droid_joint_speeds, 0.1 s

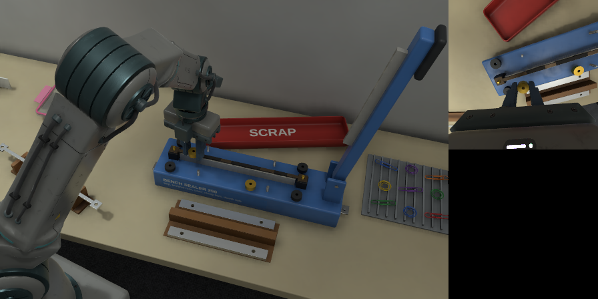R joints 47 29 45 115 -28 47 -165, 494 -85 111, 0 -1 -100, -2 -100 1, 24. Torso joints 497. Base. Camera -138 -466 951, 60 29 -75, 45 -89 2

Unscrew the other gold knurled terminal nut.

[0.39, 0.18, 0.11, -0.03, -0.23, -0.01, 0.16, 1.00, 0.000, 0.000, 0.000, 0.00]
